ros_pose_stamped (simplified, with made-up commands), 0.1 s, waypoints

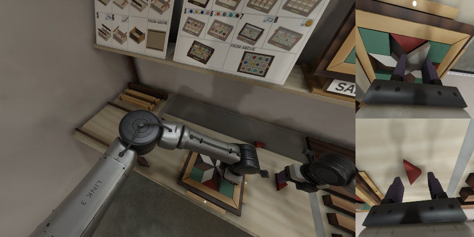R 385 -449 68, 0 0 -100, -28 -96 0, 56. L 390 -192 75, 0 0 -100, -94 34 0, 37. Base. Head 5 51. Camera 236 7 618, 63 6 -78, 9 -100 0
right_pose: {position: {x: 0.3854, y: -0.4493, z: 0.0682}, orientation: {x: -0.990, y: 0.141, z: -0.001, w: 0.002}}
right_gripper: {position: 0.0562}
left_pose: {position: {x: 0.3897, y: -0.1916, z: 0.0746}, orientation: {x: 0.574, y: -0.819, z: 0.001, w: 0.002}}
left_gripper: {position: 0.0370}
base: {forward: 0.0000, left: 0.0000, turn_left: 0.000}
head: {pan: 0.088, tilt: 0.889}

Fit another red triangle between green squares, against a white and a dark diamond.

right_pose: {position: {x: 0.3854, y: -0.4493, z: 0.0641}, orientation: {x: -0.990, y: 0.141, z: -0.001, w: 0.002}}
left_pose: {position: {x: 0.3897, y: -0.1916, z: 0.0709}, orientation: {x: 0.574, y: -0.819, z: 0.001, w: 0.002}}
left_gripper: {position: 0.0280}
head: {pan: 0.079, tilt: 0.891}
